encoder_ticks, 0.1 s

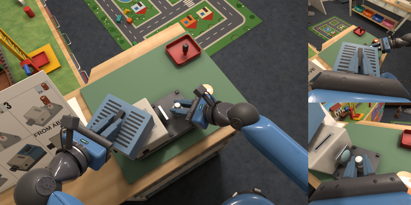R joints -4 0 92 26 -42 147, 601 -115 87, 75 34 -57, 42 -91 1, 21. L joints 3 22 94 51 -91 121, 620 72 257, 30 -76 -57, -93 -37 0, 14. Torso joints 659. Camera 391 69 807, 35 -18 -92, -63 -78 -8
2005,2047,3095,2348,1575,3721,21,2083,2299,3112,2627,1017,3429,14,659

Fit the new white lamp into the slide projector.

2005,2047,3094,2346,1573,3722,43,2084,2299,3114,2628,1017,3429,0,659
